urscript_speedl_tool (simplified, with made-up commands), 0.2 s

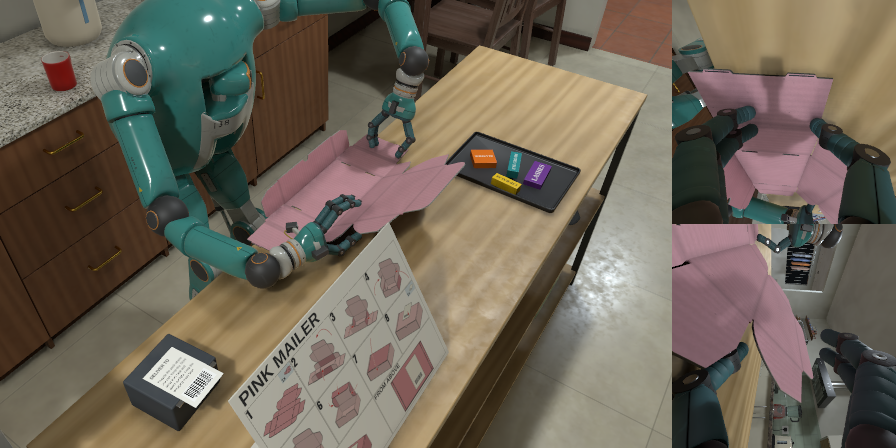R 41 915 1008, 80 -4 60, -10 -99 6, 80, tips 0 -49 146, 12 48 147, -12 48 147. L 138 974 1360, -25 93 -26, 81 5 -59, 59, tips 0 38 145, 12 -39 146, -12 -37 147. Base. Camera 995, 0 68 74, 100 0 0

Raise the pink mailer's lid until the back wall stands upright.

right: speedl(in_tool([0.015, 0.005, 0.147, -0.10, 0.45, -0.08]), a=5)
right: rq_move(93)
right: set_thumb([0.000, 0.000, 0.000])
right: set_index([0.000, 0.000, 0.000])
right: set_middle([0.000, 0.000, 0.000])
left: speedl(in_tool([0.000, 0.002, 0.002, 0.00, 0.00, 0.00]), a=5)
left: rq_move(136)
left: set_thumb([0.000, 0.000, 0.000])
left: set_index([0.000, 0.000, 0.000])
left: set_middle([0.000, 0.000, 0.000])
set_base([0.000, 0.000, 0.00])
